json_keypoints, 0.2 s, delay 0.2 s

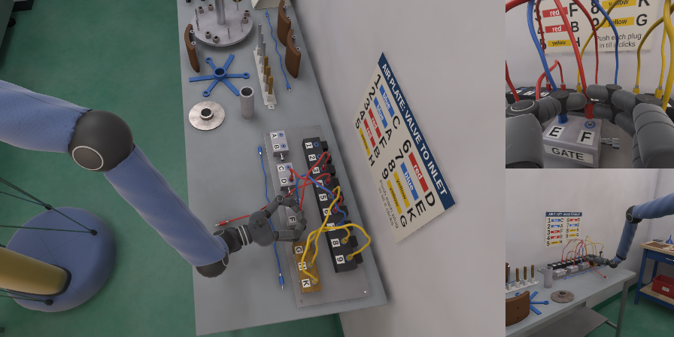R 109 -1223 93, 49 -87 -2, -87 -48 -10, 3, tips 0 -16 159, 15 4 159, -15 15 161. Base. Camera -252 -1130 1041, 46 7 -88, 13 -99 -1
{"arm": {"points": [50.2, -1118.4, 95.5, 118.5, -1217.7, 94.4, 98.6, -1228.7, 92.2], "thumb": [0.0, -16.1, 158.6], "index": [15.2, 4.0, 159.4], "middle": [-15.2, 14.5, 160.7]}, "base": [0.0, 0.0, 0.000]}

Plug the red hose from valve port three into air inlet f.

{"arm": {"points": [51.3, -1120.4, 87.0, 118.3, -1220.4, 89.9, 100.9, -1230.1, 87.7], "thumb": [0.0, -7.8, 154.2], "index": [15.2, -1.9, 156.0], "middle": [-15.2, 5.4, 155.9]}}
